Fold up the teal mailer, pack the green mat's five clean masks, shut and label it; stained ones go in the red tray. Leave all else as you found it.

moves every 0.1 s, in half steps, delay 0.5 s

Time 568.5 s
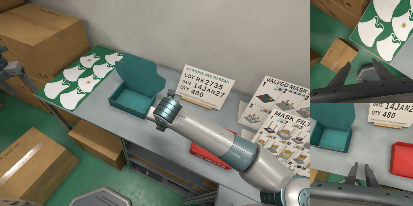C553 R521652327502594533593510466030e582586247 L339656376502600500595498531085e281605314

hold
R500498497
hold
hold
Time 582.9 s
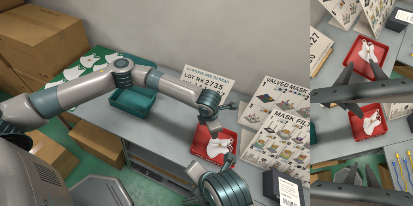C553 R546650275506597524569514429031e563589176 L577656330541591507518499402063e475601362

L348504571495480509500
L350502570493480511503
L350500570492480509500
L350500570494480508500
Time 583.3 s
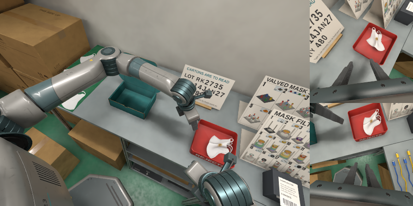C553 R547650275505597524569514429031e563588176 L552655342537592508529496404066e456601383

L350500570494480508500
L350500570495482509503e369502552
L349502568495482509500e365498544
L349502568495482509500
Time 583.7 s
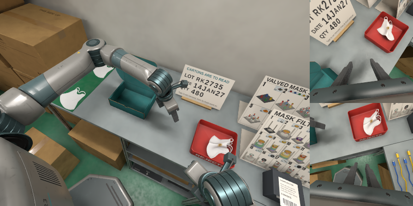C553 R547650275506597524569514429031e563589176 L529656352533594509539495408069e438601395

L349502568495480509500
L350500570495480509503
L352500568493480511500
L352500568492482509500
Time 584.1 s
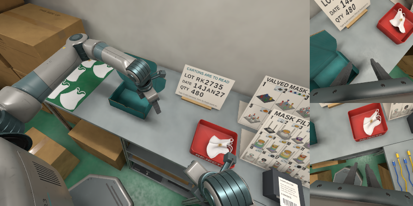C553 R546650275506597524569514429031e563589176 L506656363528595509548494413072e417602404

L352500566489482512500
L352500566486482514503e353500489
L353498567483480517500
L353498567478480518500
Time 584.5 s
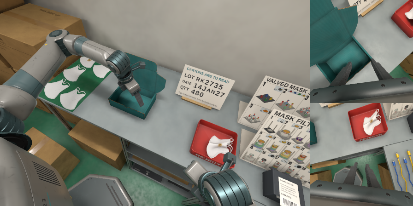C553 R546650275506597524569514429031e563589176 L486656372524597509556494417075e399602407

L353498567478482518500
L355498566480482514503
L356498565488482510500
L355498566492482506500
